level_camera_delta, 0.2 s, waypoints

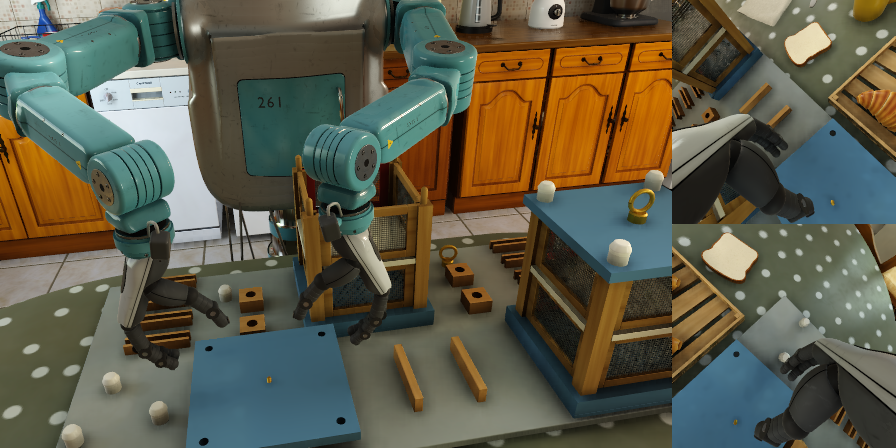R -190 448 529, 59 80 11, -79 60 -14, 70, tips 15 4 124, 21 89 126, 4 89 125. L -18 448 556, -55 83 -9, -82 -56 -14, 70, tips 15 -4 125, 21 -89 126, 4 -89 126. Base. Camera 591, -1 48 88, 100 3 0

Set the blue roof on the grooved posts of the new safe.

R499532500500500500501t500500500i500501500m500500500 L501532501500500500501t500500500i500500500m500500500 B500500500
